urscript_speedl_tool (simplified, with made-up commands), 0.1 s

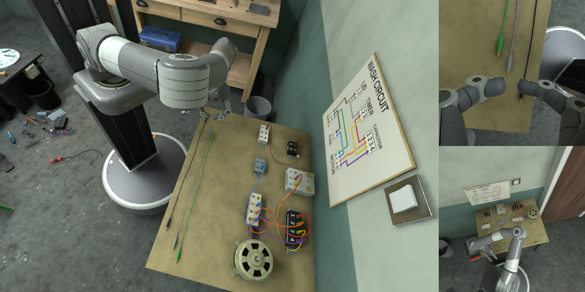R 38 696 597, -10 93 -35, -99 -6 12, 15, tips 0 -20 158, 30 125 157, 0 18 160, -30 125 157. Base. Camera 760, 9 84 54, 99 -11 0

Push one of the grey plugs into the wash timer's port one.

speedl(in_tool([0.076, -0.002, 0.140, -0.13, -0.50, -0.03]), a=5)
rq_move(231)
set_thumb([0.000, 0.000, 0.000])
set_index([0.000, 0.000, 0.000])
set_middle([0.000, 0.000, 0.000])
set_ring([0.000, 0.000, 0.000])
set_base([0.000, 0.000, 0.00])
